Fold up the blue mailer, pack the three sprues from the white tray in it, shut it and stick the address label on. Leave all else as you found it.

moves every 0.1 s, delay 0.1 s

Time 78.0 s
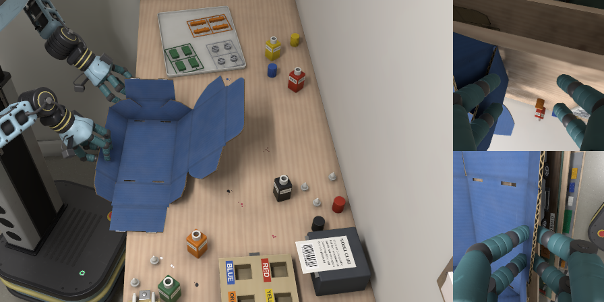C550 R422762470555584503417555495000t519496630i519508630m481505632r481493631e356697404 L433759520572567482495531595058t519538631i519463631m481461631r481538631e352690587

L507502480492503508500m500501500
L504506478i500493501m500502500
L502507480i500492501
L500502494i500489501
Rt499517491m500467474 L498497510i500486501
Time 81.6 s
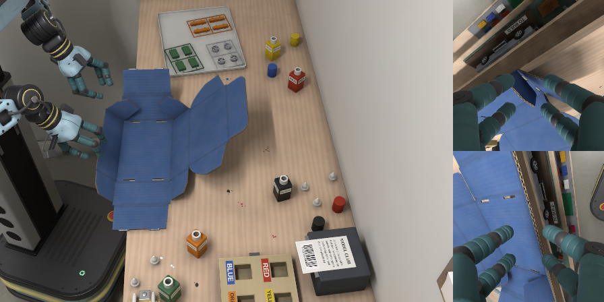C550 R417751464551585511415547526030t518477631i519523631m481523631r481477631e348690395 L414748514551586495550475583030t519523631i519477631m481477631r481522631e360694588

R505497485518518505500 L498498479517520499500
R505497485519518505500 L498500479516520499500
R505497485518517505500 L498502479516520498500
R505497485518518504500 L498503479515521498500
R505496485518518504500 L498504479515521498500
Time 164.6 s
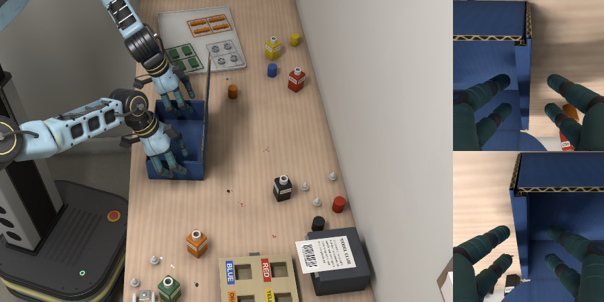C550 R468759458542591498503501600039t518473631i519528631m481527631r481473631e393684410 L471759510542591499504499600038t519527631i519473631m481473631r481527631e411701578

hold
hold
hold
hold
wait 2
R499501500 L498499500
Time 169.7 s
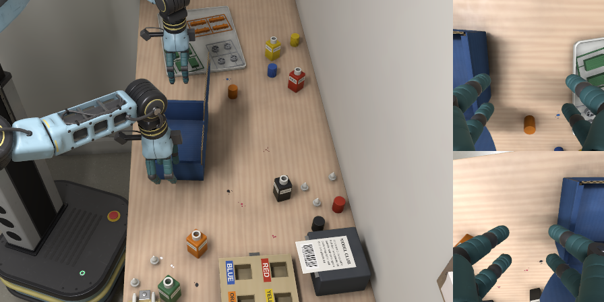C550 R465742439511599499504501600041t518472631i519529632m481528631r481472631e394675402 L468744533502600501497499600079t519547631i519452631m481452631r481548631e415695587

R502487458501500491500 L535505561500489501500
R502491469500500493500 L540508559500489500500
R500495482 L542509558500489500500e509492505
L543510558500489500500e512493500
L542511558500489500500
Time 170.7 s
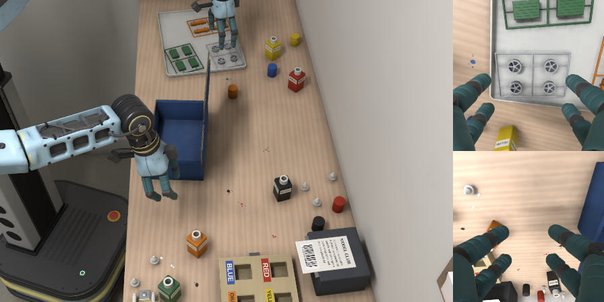C550 R466738426521598499504501600041t518472631i519529632m481528631r481472631e387672393 L497752577499600499470500595079t519547631i519452631m481452631r481548631e422686593

L502515504
hold
hold
hold
hold
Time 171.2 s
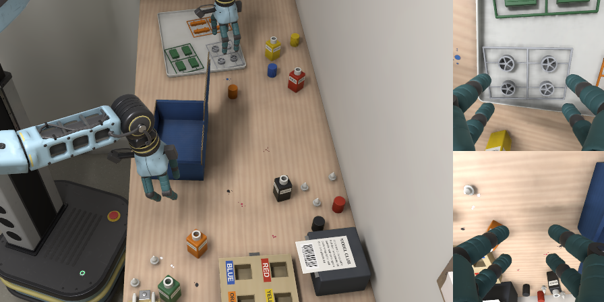C550 R466738426521598499504501600041t518472631i519529632m481528631r481472631e387672393 L499758579500600500468500595079t519547631i519452631m481452631r481548631e424687591

hold
hold
L499499499
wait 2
L498508498
L497517498500501500500
L497521498
L498520499500501500500
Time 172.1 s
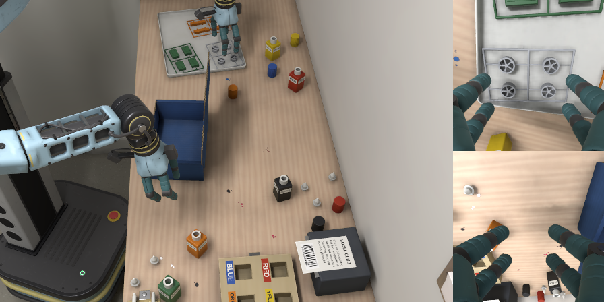C550 R466738426521598499504501600041t518472631i519529632m481528631r481472631e387672393 L498760578500600500469500595079t519547631i519452631m481452631r481548631e424688590

L498517499
L499515500
L499510500
hold
hold
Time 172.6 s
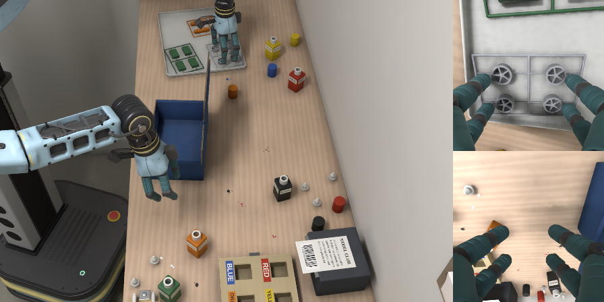C550 R466738426521598499504501600041t518472631i519529632m481528631r481472631e387672393 L498767578500600500469500595079t519547631i519452631m481452631r481548631e425689587

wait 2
Lt500494500i500504499m500506500
hold
Lt500499500i500504500
Lt500497500i500503500r500495500
Lt500492500i500510500m500511500r500487500
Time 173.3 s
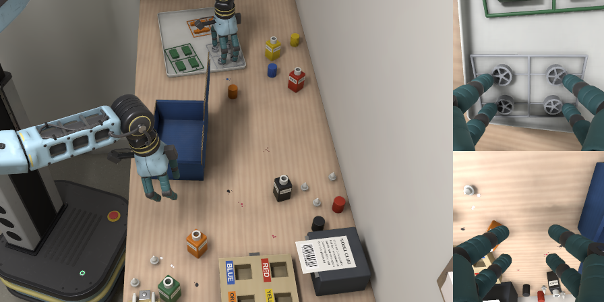C550 R466738426521598499504500600041t518472631i519529632m481528631r481472631e387672393 L498767578500600500470500595073t519544631i519455631m481456631r481548631e426689586

Lt500492500m500510500r500488500
L498500500t500492500i500511500m500511500r500488500
Lt500492500i500510500m500511500r500490500
Lt500491499i500511499m500512499r500489499
Lt500490499i500513499m500514499r500487499
Lt500489499i500515498m500515498r500486498
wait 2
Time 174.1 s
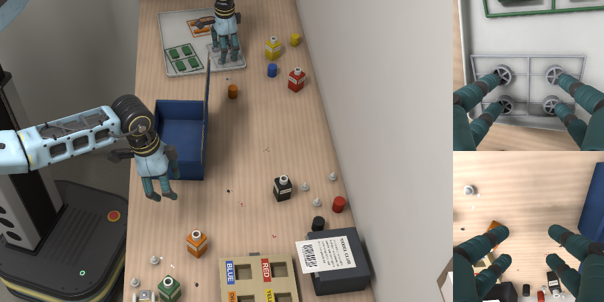C550 R466739426521598499504500600041t518472631i519529632m481528631r481472631e387672393 L498767578500600500469500595062t519539631i519461631m481461631r481539631e425689587

L499499500
L499496500
L499491500
L498484500
L498476499
L499471500
L499477500
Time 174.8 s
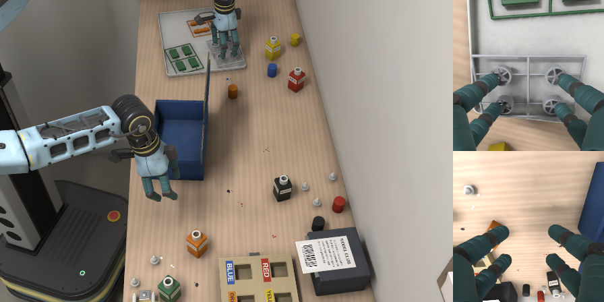C550 R466739426521598499504500600041t518472631i519529632m481528631r481472631e387672393 L498762578500600500470500595062t519539631i519461631m481461631r481539631e424688589

L499486500
hold
hold
hold
hold
L496487496
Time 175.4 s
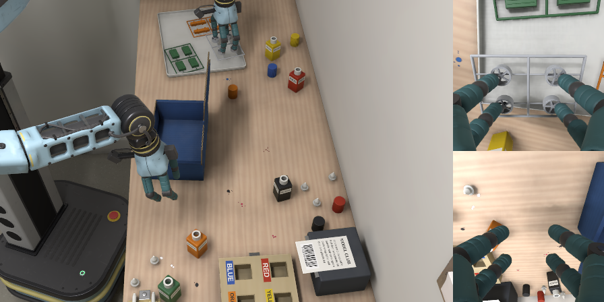C550 R466739426521598499504500600041t518472631i519529632m481528631r481472631e387672393 L498758578500600500469500595062t519539631i519461631m481461631r481539631e424687591

L492476492500501500500
L482474480500502499500
L471480468500504499500
L461486457500505500500
L456490450500506500500
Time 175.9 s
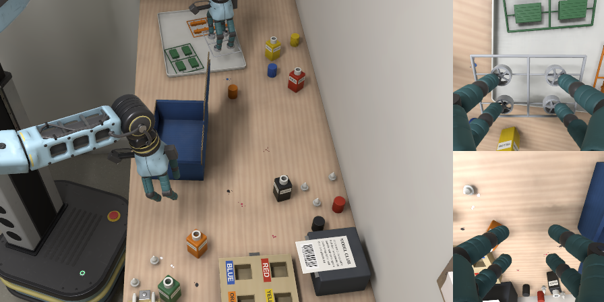C550 R466739426521598499504500600041t518472631i519529632m481528631r481472631e387672393 L495752575501600500471500596062t519539631i519461631m481461631r481539631e420687595

L454491447500506500500
L454492446500506500500
L457492444499507500500
L461493442499508499500
L466495439499508499500
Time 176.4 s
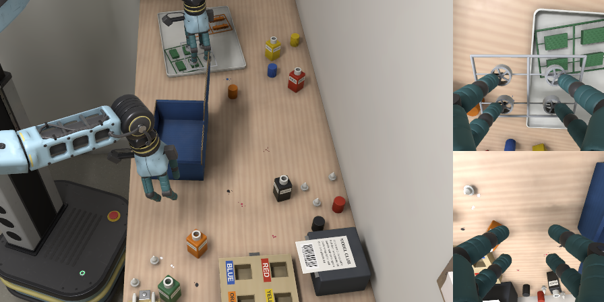C550 R466739426521598499504500600041t518472631i519529632m481528631r481472631e387672393 L477747553502600501479499598062t519539631i519461631m481461631r481539631e413690596

L471496437500509499500e503519471
L477497435500510499500
L482497433500511499500
L486498432499511499500
L488499432499511499500
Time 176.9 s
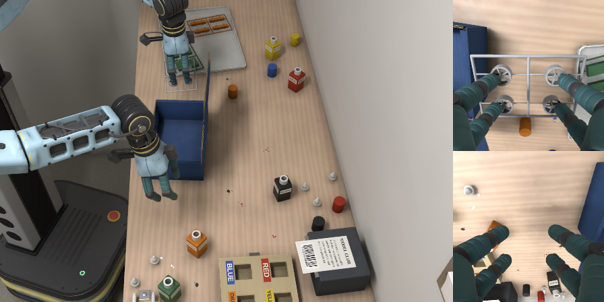C550 R466739426521598499504501600041t518472631i519529632m481528631r481472631e387672393 L466746528503600501492499600062t519539631i519461631m481461631r481539631e414697585

L492499433499509499500
L494500435499507499500
L498500437
L500501441500503499500
L502502449
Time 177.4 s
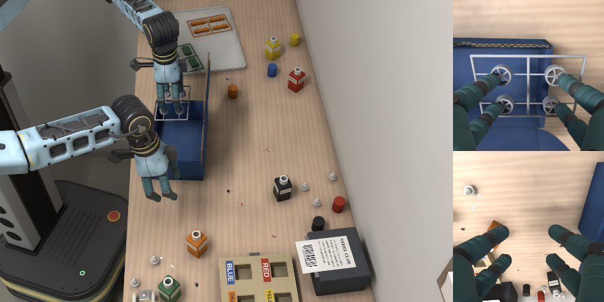C550 R466739426521598499504500600041t518472631i519529632m481528631r481472631e387672393 L464746501504600500503500600062t519539631i519461631m481461631r481539631e421700566

L503506460
L505514471
R499499501 L508522481
L508528489
L507532494
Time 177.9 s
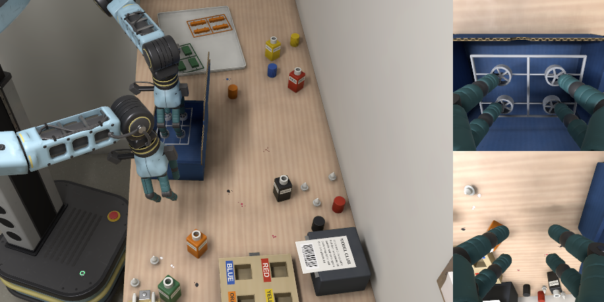C550 R466739426521598499504500600041t518472631i519529632m481528631r481472631e387672393 L466750485505600501505499600062t519539631i519461631m481461631r481539631e424699551

L505534498
L503535500
L502530501
L500523501
L500513501
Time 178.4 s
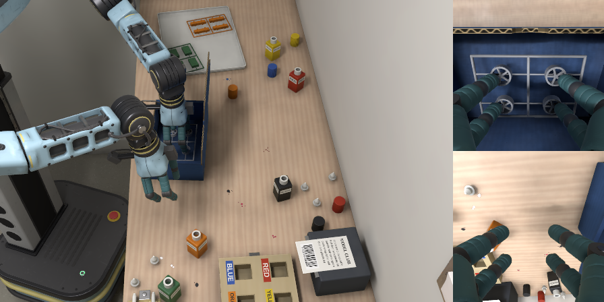C550 R466739426521598499504500600041t518472631i519529632m481528631r481472631e387672393 L468762483505600501505499600062t519539631i519461631m481461631r481539631e424699547

hold
L499502501
hold
hold
Lt500491500i500513499m500513499r500488499
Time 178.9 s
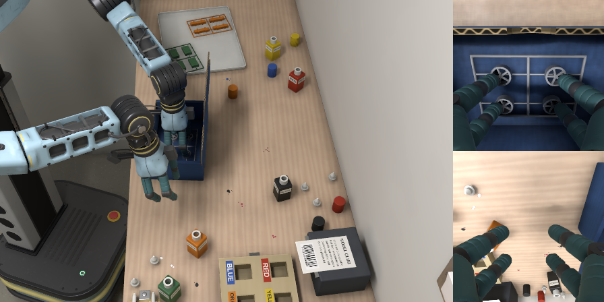C550 R466738426521598499504500600041t518472631i519529632m481528631r481472631e387672393 L468767483505600500505500600062t519539631i519461631m481461631r481539631e423699546

L499500501t500497500i500505500m500506500r500495500
Lt500504500i500497500m500497500r500504500
Lt500507500i500494500m500491500r500509500
Lt500508500i500493500
Lt500505500i500493500
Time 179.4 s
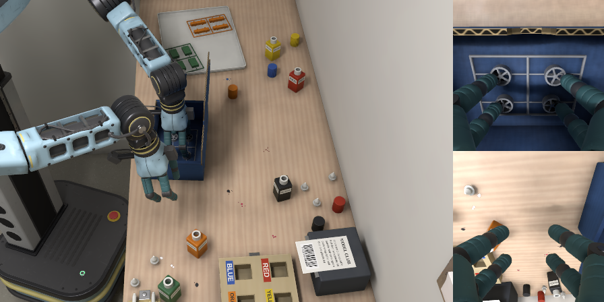C550 R466739426521598499504500600041t518472631i519529632m481528631r481472631e387672393 L468767483505600500505500600069t519543631i519458631m481459631r481542631e423699546

Lt500501500i500494500
hold
hold
hold
L499499501
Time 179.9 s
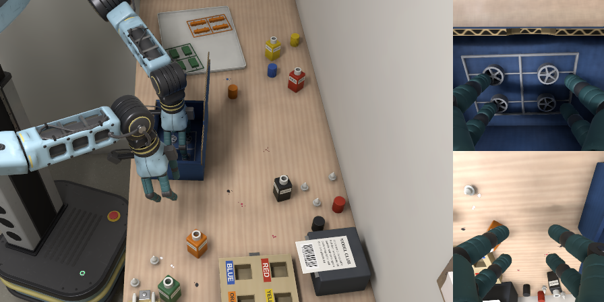C550 R466739426521598499504500600041t518472631i519529632m481528631r481472631e387672393 L468767483505600500505500600078t519546631i519452631m481455631r481545631e423699546

Li500501500
L499498501
Li500502500
L500495501i500502500
L500489501i500502500
L499481501
L497473501
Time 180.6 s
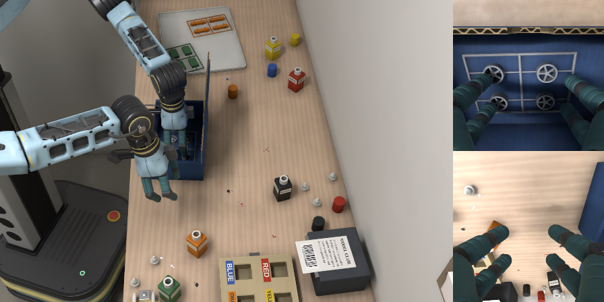C550 R466739426521598499504500600041t518472631i519529632m481528631r481472631e387672393 L468766483505600500505500600076t519546631i519453631m481454631r481545631e423699546

L495465501
L492458502
L492459507500499500500
L493468515
L496480530500498501500
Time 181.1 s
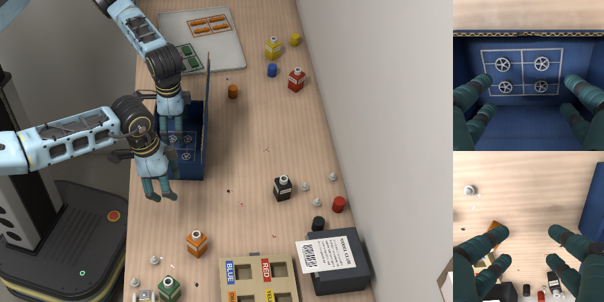C550 R466739426521598499504500600041t518472631i519529632m481528631r481472631e387672393 L466752483505600500505500600076t519546631i519454631m481454631r481545631e424699550

L499490547500496501500
L501495560500495501500
L503498568500495501500
L503499572500495501500
L503500573501495501500
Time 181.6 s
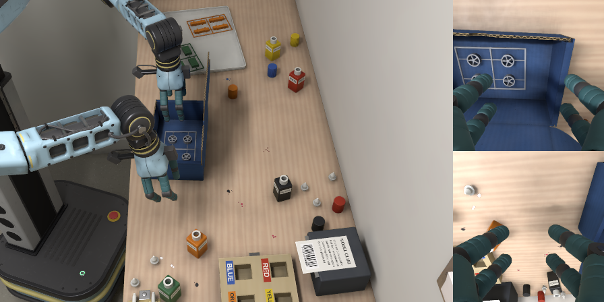C550 R466739426521598499504500600041t518472631i519529632m481528631r481472631e387672393 L466747498505600499500501600076t519546631i519454631m481454631r481545631e421700565

L504500573501495501500e482490551
L505500572501495501500
L506500572501494501500
L507501572501494501500
L509501572501494500500
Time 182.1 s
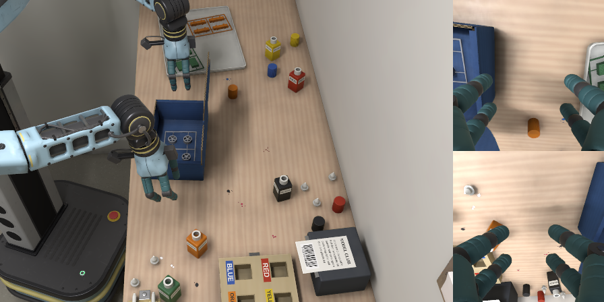C550 R466738426521598499504500600041t518472631i519529632m481528631r481472631e387672393 L468747530503600499492501600076t519546631i519454631m481454631r481545631e414696586

L510502572501495500500
L512502571500495500500
L513502570500495501500
L514503570500494501500e492481522
L515503570501494501500
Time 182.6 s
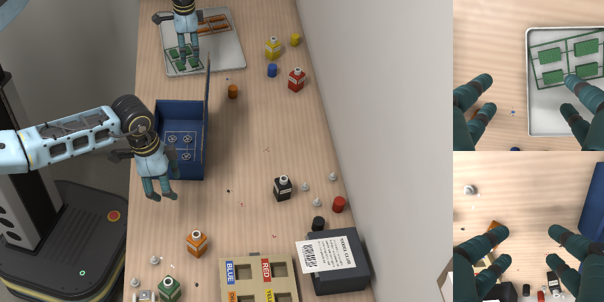C550 R466738426521598499504500600041t518472631i519529632m481528631r481472631e387672393 L473749559502600499485501599076t519546631i519454631m481454631r481545631e408686602

L516504570501495500500
L516504570501495500500
L516504570501495500500
L516504570501494500500
L516504569501494500500
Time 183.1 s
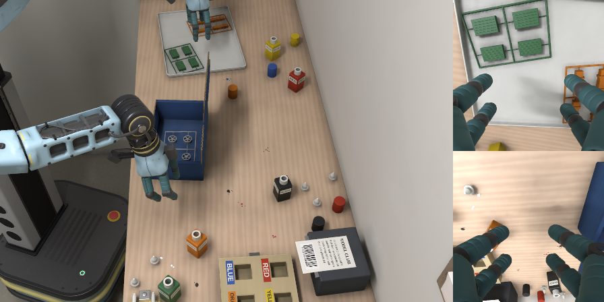C550 R466738426521598499504500600041t518472631i519529632m481528631r481472631e387672393 L479751587501600499478501597076t519546631i519454631m481454631r481545631e407680608

L516504568501495501500
L513508558501496501500
L509516542501497500500
L505519525501498500500
hold
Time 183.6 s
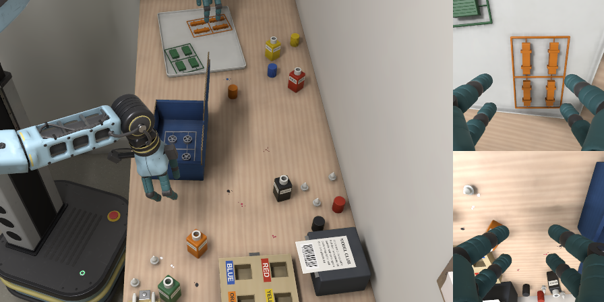C550 R466738426521598499504501600041t518472631i519529632m481528631r481472631e387672393 L486754612500600499471501596076t519546631i519454631m481454631r481545631e412678608

hold
L499502500
hold
hold
hold
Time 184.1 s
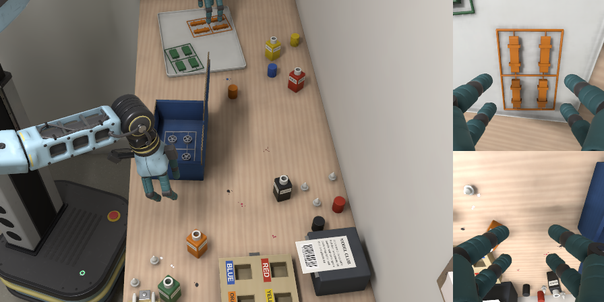C550 R466738426521598499504501600041t518472631i519529632m481528631r481472631e387672393 L486757615500600500471500596076t519546631i519454631m481454631r481545631e414679606

L497509499t500495500i500505500m500505500r500495500
L496517500
L496521500t500499500i500502500m500501500r500499500
L497519500t500496500i500507500m500507500r500493500
L498517499t500499500i500501500m500501500r500499500
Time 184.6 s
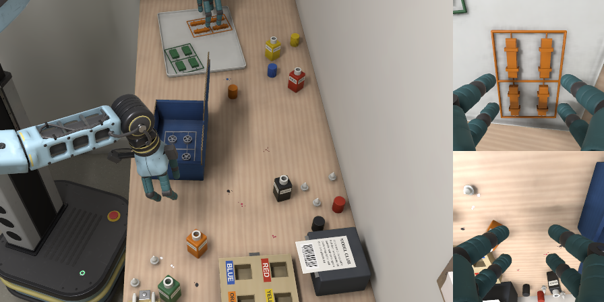C550 R466738426521598499504501600041t518472631i519529632m481528631r481472631e387672393 L486763615500600500470500596068t519542631i519458631m481458631r481542631e414681604

L498514499t500496500i500506500m500506500r500494500
L498510499t499500500i500499500m500499500r500501500
hold
Lt500501500i500498500
hold
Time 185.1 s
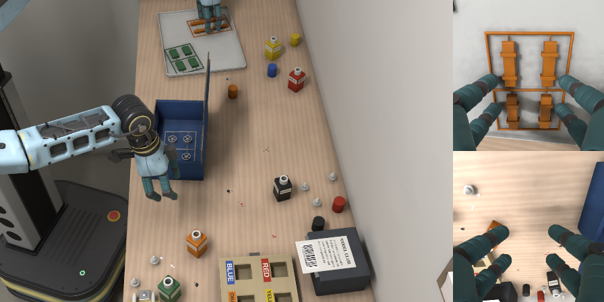C550 R466738426521598499504501600041t518472631i519529632m481528631r481472631e387672393 L486768615500600500471500596063t518540631i519460631m481460631r481540631e416683602

L499499500
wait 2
Lt500495500i500505500m500505500r500495500
hold
Lt500495500i500505500r500495500
Lt500495500i500505500m500505500r500495500
Lt500495500i500505500m500505500r500495500
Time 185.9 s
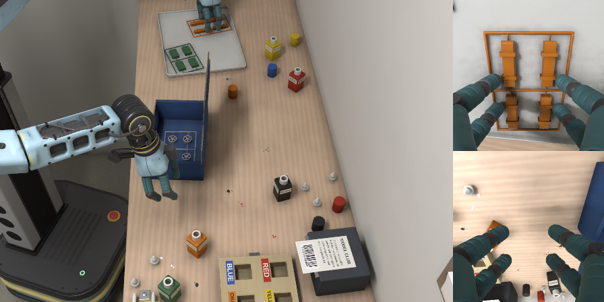C550 R466738426521598499504501600041t518472631i519529632m481528631r481472631e387672393 L486768615500600500471500596057t519536631i519463631m481463631r481537631e416683601

Lt500495500i500505500m500505500r500495500
Lt500499500i500502500m500502500r500498500
Lt500496499i500508499m500508499r500492499
Lt500495499i500509499m500509499r500492499
Lt500494499i500510498m500510498r500491498
Lt500493499i500509498m500510498r500490498
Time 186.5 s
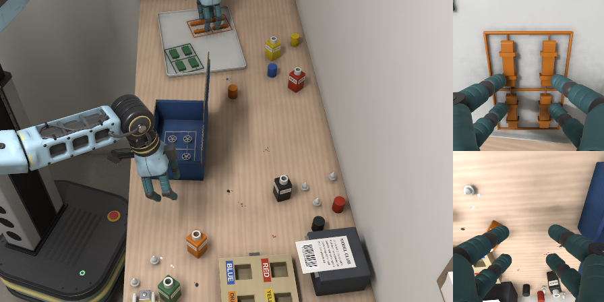C550 R466738426521598499504500600041t518472631i519529632m481528631r481472631e387672393 L486767615500600500471500596044t519530631i519470631m481470631r481530631e416683602

Lt500493499i500509498m500509498r500490498
Lt500493499i500511498m500510498r500489498
Lt500492499i500512498m500512498r500487498
Lt500491498i500513497m500513497r500486497
Lt500490498i500515496m500515496r500485496
L498499500i500516496r500484496
L499496500
L499491500
L499484499
L498476499
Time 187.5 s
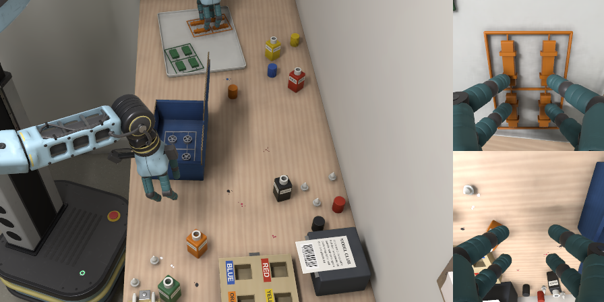C550 R466739426521598499504501600041t518472631i519529632m481528631r481472631e387672393 L486766615500600500470500596038t519527631i519473631m481473631r481527631e416682602

L498471499
L499476499
hold
hold
hold
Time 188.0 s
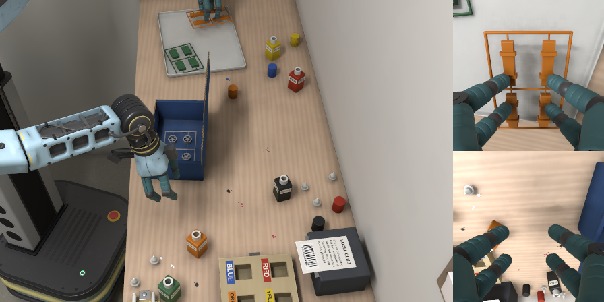C550 R466738426521598499504501600041t518472631i519529632m481528631r481472631e387672393 L486758615500600500471500596038t519527631i519473631m481473631r481527631e413679606

hold
hold
L497486496500501500500
L496476489500504500500
L492475474500510499500
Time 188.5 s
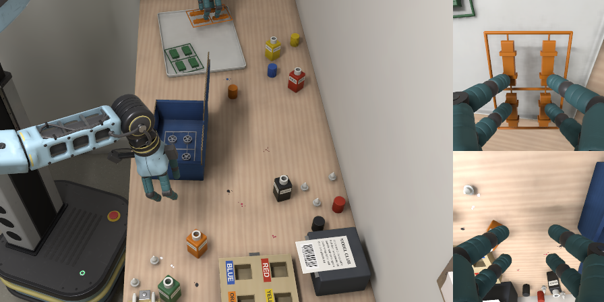C550 R466738426521598499504501600041t518472631i519529632m481528631r481472631e387672393 L486756614500600500471500596038t519527631i519473631m481473631r481527631e413679607

L488482459500517499500
L485489447500522499500
L484492440500525500500
L483494437500526500500
L483495437500527500500
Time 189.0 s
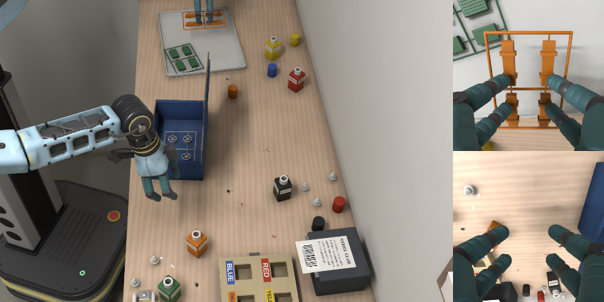C550 R466738426521598499504501600041t518472631i519529632m481528631r481472631e387672393 L481750597501600501496499600038t519527631i519473631m481473631r481527631e408676611

L483495437500527500500
L483494437500527500500
L483494437500526500500
L484494437500526500500e508515486
L485495439500526499500
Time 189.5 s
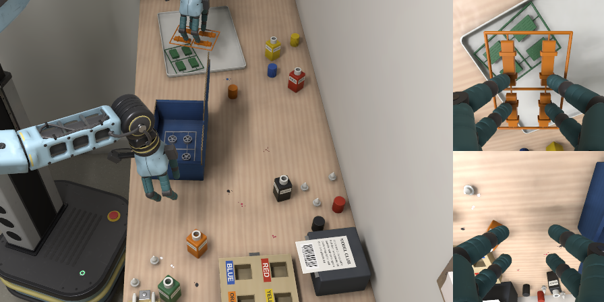C550 R466738426521598499504501600041t518472631i519529632m481528631r481472631e387672393 L476748575501600502528498596038t519527631i519473631m481473631r481527631e409677609

L486495441500526499500
L486496443500526499500
L487496445500526500500
L487496446500526500500
L488496448500526500500
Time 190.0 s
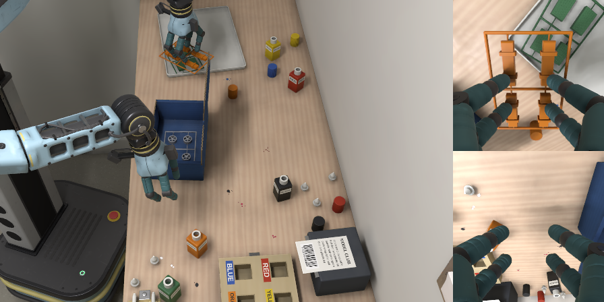C550 R466738426521598499504501600041t518472631i519529632m481528631r481472631e387672393 L470746549503600502563497577038t519527631i519473631m481473631r481527631e413684602

L489497450500526499500
L490498452500526499500
L491498454500526500500
L492498455500527500500
L493499457500527500500
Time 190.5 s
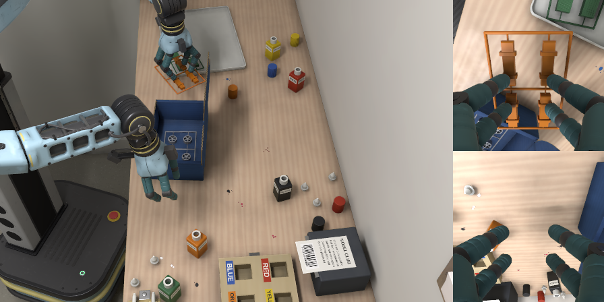C550 R466738426521598499504501600041t518472631i519529632m481528631r481472631e387672393 L466746530504600501587496550038t519527631i519473631m481473631r481527631e419689592

L493499458500526499500
L493499458500526499500
L493499458500525499500
L494499457500524499500e512507467
L495500456500522500500e512507464
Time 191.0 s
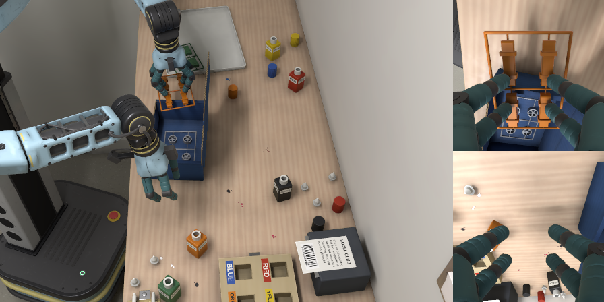C550 R466738426521598499504501600041t518472631i519529632m481528631r481472631e387672393 L464746512505600501599495516038t519527631i519473631m481473631r481527631e425692581

L497500452500517500500
L499500448500512500500
L501501446
L502502448
L504508457
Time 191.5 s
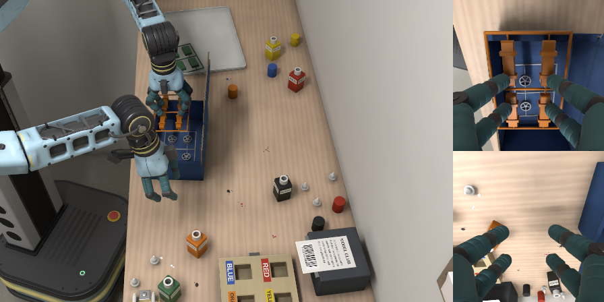C550 R466739426521598499504500600041t518472631i519529632m481528631r481472631e387672393 L464746492504600500600496496038t519527631i519473631m481473631r481527631e430694565

L506514468
L508522479499500499500
L508528488
L507533494
L506536499
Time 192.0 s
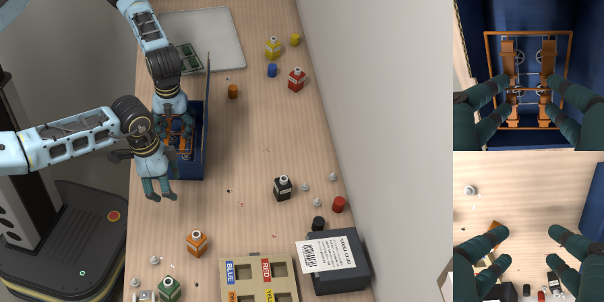C550 R466739426521598499504500600041t518472631i519529632m481528631r481472631e387672393 L467754481505600500600495495038t519527631i519473631m481473631r481527631e432694551

L503531500
L501525502
hold
L499507502
hold
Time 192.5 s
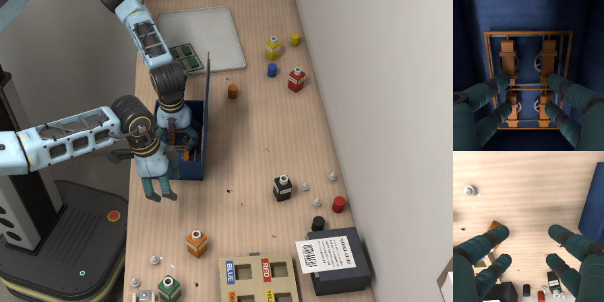C550 R466739426521598499504500600041t518472631i519529632m481528631r481472631e387672393 L468764481505600500600495496038t519527631i519473631m481473631r481527631e430695548

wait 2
Lt500492498i500513497m500513497r500487497
Lt500502500i500501500m500501500r500499500
Lt500513501i500488501m500488501r500512501
Lt500517500i500483500m500483500r500517500
Lt500515500i500480500m500480500r500517500
Li500488500r500510500
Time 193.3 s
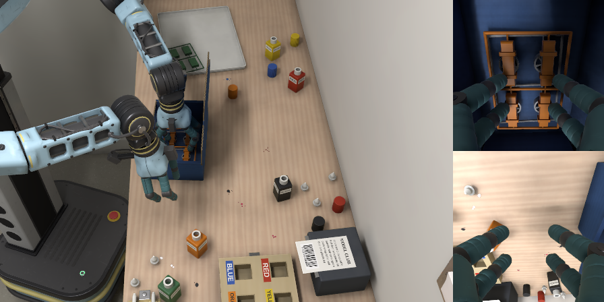C550 R466739426521598499504500600041t518472631i519529632m481528631r481472631e387672393 L468765481505600500600495496055t519537631i519466631m481466631r481535632e430695548

Li500496500m500495500r500504500
hold
Lm500501500
hold
L499498500m500501500
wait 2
